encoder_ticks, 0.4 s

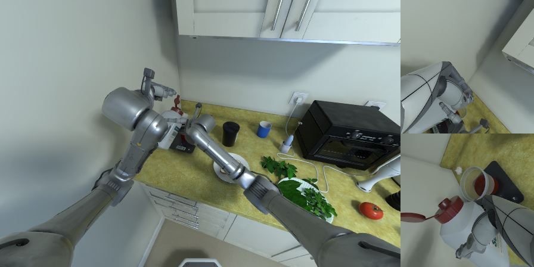R joints 42 6 -36 93 29 -58 142, 719 162 224, 24 97 -2, 58 -16 -80, 98, tips 10 -4 134, 26 112 133, 7 110 136, -10 110 132. L joints 43 19 -24 137 -4 -102 107, 625 113 437, 67 -63 -39, -70 -71 -8, 0, tips 17 -40 133, 20 -53 135, 7 -47 73, -11 -45 66. Torso joints 858. Base. Head 0 41. Camera 142 2 654, 75 0 -66, 0 -100 0
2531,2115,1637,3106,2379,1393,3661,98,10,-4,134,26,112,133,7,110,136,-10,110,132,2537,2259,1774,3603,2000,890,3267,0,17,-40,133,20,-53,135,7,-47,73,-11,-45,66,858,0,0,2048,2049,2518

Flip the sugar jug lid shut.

2489,2167,1579,3178,2245,1407,3611,83,3,29,135,24,91,137,8,95,136,-10,104,133,2533,2258,1772,3605,2000,887,3268,0,18,-43,132,20,-56,135,7,-47,74,-11,-45,66,858,0,0,2048,2049,2518
